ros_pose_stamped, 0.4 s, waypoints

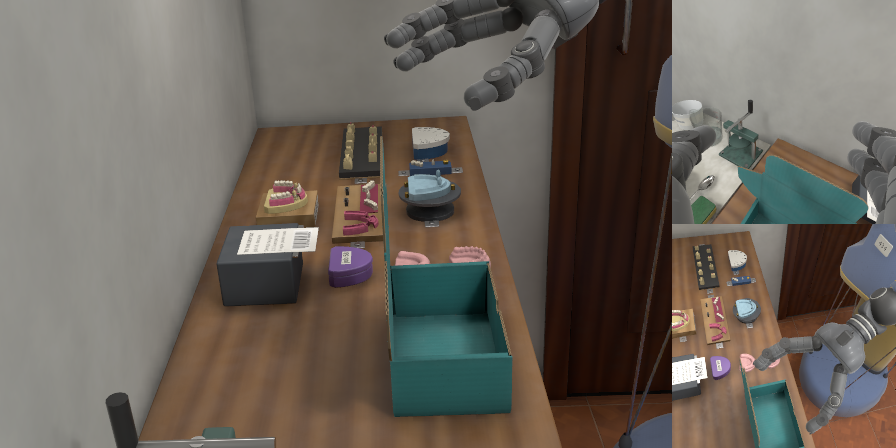R 730 161 395, 93 -1 -36, 2 -100 7, 136, tips 0 -80 177, 15 78 179, -15 78 179. Base. Camera 1113 903 634, -29 -85 -44, -93 36 -8
pose: {position: {x: 0.7297, y: 0.1608, z: 0.3952}, orientation: {x: 0.824, y: 0.028, z: 0.566, w: 0.026}}
gripper: {position: 0.1364}
thumb: {thumb_x: 0.0000, thumb_y: -0.0804, thumb_z: 0.1771}
index: {index_x: 0.0152, index_y: 0.0785, index_z: 0.1786}
middle: {middle_x: -0.0152, middle_y: 0.0785, middle_z: 0.1786}
base: {forward: 0.0000, left: 0.0000, turn_left: 0.000}

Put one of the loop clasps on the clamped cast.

pose: {position: {x: 0.7289, y: 0.1609, z: 0.3951}, orientation: {x: 0.823, y: 0.029, z: 0.566, w: 0.026}}
gripper: {position: 0.1104}
thumb: {thumb_x: 0.0000, thumb_y: -0.0695, thumb_z: 0.1766}
index: {index_x: 0.0152, index_y: 0.0600, index_z: 0.1781}
middle: {middle_x: -0.0152, middle_y: 0.0600, middle_z: 0.1781}
